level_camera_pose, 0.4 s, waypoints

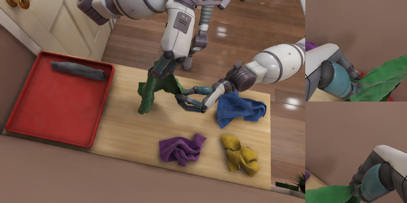R 36 429 218, -33 90 -27, -16 -34 -93, 0, tips 20 50 153, 30 62 155, 5 59 153. L 127 622 214, -96 18 20, 20 -1 98, 0, tips 19 -52 153, 30 -63 155, 6 -62 153. Base. Camera 765, 3 96 29, 100 -3 0
R509607304467590473484466407000t500500500i500500500m500500500 L532656304404518520520499598000t500500500i500500500m500500500 B500500500

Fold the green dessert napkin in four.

R507608305468591474483467407000t505534484i499475488m501491495 L532654303405523519520501598000t507465483i498525488m501510495
